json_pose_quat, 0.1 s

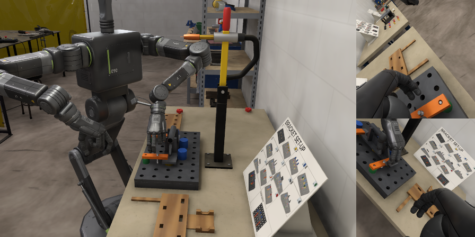R 377 -382 171, 0 0 -100, 64 77 0, 42, tips 15 18 124, 24 75 125, 6 75 125, -10 40 66, -22 39 59. L 380 -111 77, 1 0 -100, -60 80 -1, 38, tips 15 -20 125, 24 -74 126, 6 -73 125, -10 -40 66, -21 -39 60. Base. Camera 1176 -889 670, -60 70 -39, 76 65 0
{"right": {"position": [0.377, -0.382, 0.171], "rotation": [0.001, -0.342, -0.940, 0.000], "gripper": 0.042, "thumb": [0.015, 0.018, 0.124], "index": [0.024, 0.075, 0.125], "middle": [0.006, 0.075, 0.125], "ring": [-0.010, 0.040, 0.066], "little": [-0.022, 0.039, 0.059]}, "left": {"position": [0.380, -0.111, 0.077], "rotation": [0.004, -0.318, 0.948, -0.002], "gripper": 0.038, "thumb": [0.015, -0.020, 0.125], "index": [0.024, -0.074, 0.126], "middle": [0.006, -0.073, 0.125], "ring": [-0.010, -0.040, 0.066], "little": [-0.021, -0.039, 0.060]}, "base": [0.000, 0.000, 0.000]}

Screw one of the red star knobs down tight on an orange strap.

{"right": {"position": [0.377, -0.381, 0.171], "rotation": [0.000, -0.342, -0.940, 0.000], "little": [-0.021, 0.039, 0.059]}, "left": {"position": [0.378, -0.112, 0.124], "rotation": [0.004, -0.317, 0.948, -0.001], "thumb": [0.015, -0.019, 0.125]}}
